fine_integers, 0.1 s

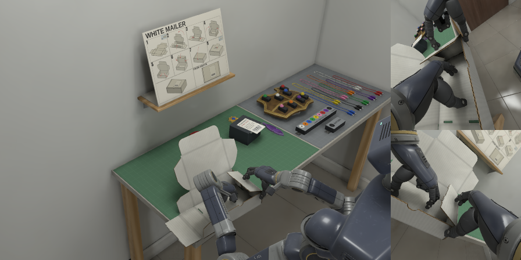R 513 5 838, 36 5 -93, 93 -3 36, 82, tips 15 -1 125, 24 98 125, 7 93 126, -10 41 62, -22 40 56. L 540 127 788, 1 -2 -100, -22 98 -2, 77, tips 15 -1 124, 24 -93 125, 7 -93 125, -10 -40 66, -21 -39 60. Base. Camera -263 921 1952, 64 -51 -58, -62 -78 1
51289,537,83812,20651,20161,4442,8162,1534,-84,12507,2422,9822,12520,661,9333,12559,-962,4079,6166,-2172,4000,5570,54014,12734,78802,-3468,31191,-276,7697,1534,-115,12433,2401,-9340,12548,659,-9284,12532,-984,-3992,6584,-2092,-3934,5961,0,0,0

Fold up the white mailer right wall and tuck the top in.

51276,521,83330,20749,20179,4333,6553,1534,416,12507,2322,9222,12620,661,9133,12559,-1062,4079,6166,-2151,4005,5601,53933,13044,81131,-3462,31192,-261,7742,1551,-89,12449,2383,-9341,12545,658,-9351,12535,-988,-3990,6583,-2139,-3939,5885,-5,-1,1
